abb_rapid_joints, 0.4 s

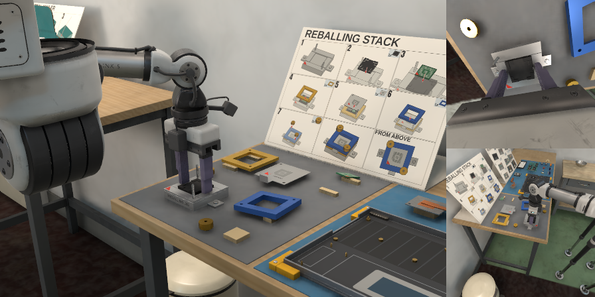R joints -107 98 96 119 -94 -81 -31, 523 315 33, 0 0 -100, 33 -94 0, 58. Torso joints 608. Base. Camera 189 -650 471, 36 87 -34, 92 -40 -5
MoveAbsJ [-107.3,97.8,96.1,119.5,-93.9,-80.8,-30.7], vmax, fine, tool0;
g_MoveTo 58.3;
Set_torso [607.9];
Set_base [0.0,0.0,0.0];

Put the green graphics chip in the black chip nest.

MoveAbsJ [-106.9,100.7,92.2,118.7,-98.4,-83.0,-30.3], vmax, fine, tool0;
Set_torso [608.9];
Set_base [-0.1,0.2,0.0];
